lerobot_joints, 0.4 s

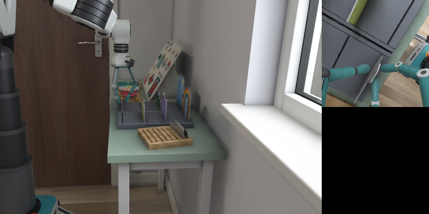R joints 71 11 -102 104 67 -80 -88, 440 108 859, 0 0 -100, -100 -7 0, 23, tips 0 -18 199, 16 9 199, -15 9 199. Torso joints 471. Camera 528 -1184 1234, 6 95 -30, 100 -5 3
{"j1.pos": 70.9, "j2.pos": 11.2, "j3.pos": -102.4, "j4.pos": 103.5, "j5.pos": 67.4, "j6.pos": -79.8, "j7.pos": -87.7, "grip.pos": 13, "thumb_x.pos": 0.0, "thumb_y.pos": -18.4, "thumb_z.pos": 199.0, "index_x.pos": 15.7, "index_y.pos": 9.3, "index_z.pos": 199.2, "middle_x.pos": -15.2, "middle_y.pos": 8.9, "middle_z.pos": 199.0, "t1.pos": 471.2}

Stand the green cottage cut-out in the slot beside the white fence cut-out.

{"j1.pos": 70.9, "j2.pos": 11.2, "j3.pos": -102.5, "j4.pos": 103.5, "j5.pos": 67.3, "j6.pos": -79.7, "j7.pos": -87.7, "grip.pos": 8, "thumb_x.pos": 0.0, "thumb_y.pos": -14.4, "thumb_z.pos": 199.0, "index_x.pos": 10.8, "index_y.pos": 6.8, "index_z.pos": 199.2, "middle_x.pos": -12.2, "middle_y.pos": 6.9, "middle_z.pos": 199.0, "t1.pos": 471.2}
